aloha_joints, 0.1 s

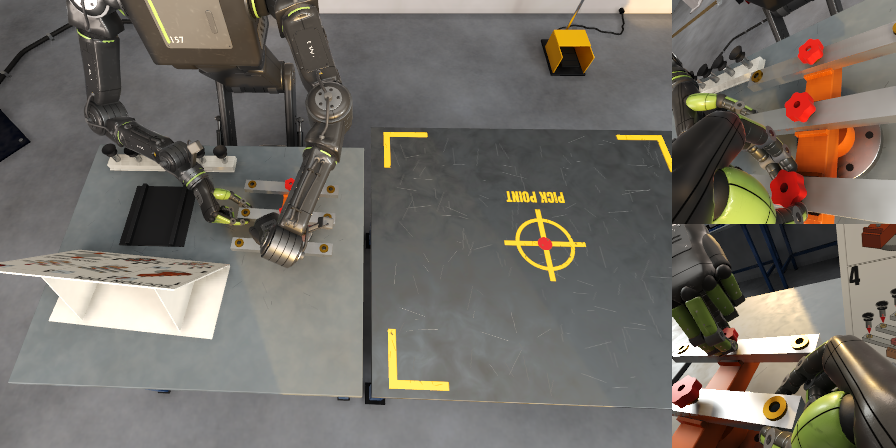R joints 22 20 -57 105 10 -38 91, 431 107 81, 2 84 -54, 100 -3 -1, 13, tips 17 26 124, 17 65 125, 6 45 63, -10 43 56, -22 42 51. L joints 79 24 -91 43 115 -102 -131, 518 211 106, 2 -2 -100, 87 50 1, 25, tips 15 -27 124, 23 -67 124, 6 -67 124, -10 -42 57, -22 -41 52. Torso joints 413. Base. Camera 897 385 965, -45 -4 -89, -5 100 -3
[1.372, 0.417, -1.582, 0.752, 2.009, -1.780, -2.279, 0.26, 0.015, -0.027, 0.124, 0.023, -0.067, 0.124, 0.006, -0.067, 0.124, -0.010, -0.042, 0.057, -0.022, -0.041, 0.052, 0.388, 0.344, -1.001, 1.832, 0.175, -0.658, 1.580, 0.14, 0.017, 0.026, 0.124, 0.017, 0.065, 0.125, 0.006, 0.045, 0.063, -0.010, 0.043, 0.056, -0.022, 0.042, 0.051, 0.413, 0.000, 0.000, 0.000]

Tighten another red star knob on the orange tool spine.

[1.378, 0.377, -1.601, 0.723, 1.973, -1.836, -2.384, 0.11, 0.015, -0.047, 0.118, 0.022, -0.062, 0.123, 0.006, -0.062, 0.122, -0.011, -0.043, 0.056, -0.021, -0.041, 0.052, 0.388, 0.343, -1.002, 1.831, 0.175, -0.657, 1.580, 0.00, 0.021, 0.061, 0.110, 0.021, 0.033, 0.111, 0.006, 0.045, 0.062, -0.011, 0.043, 0.055, -0.021, 0.041, 0.052, 0.414, 0.000, 0.000, 0.000]
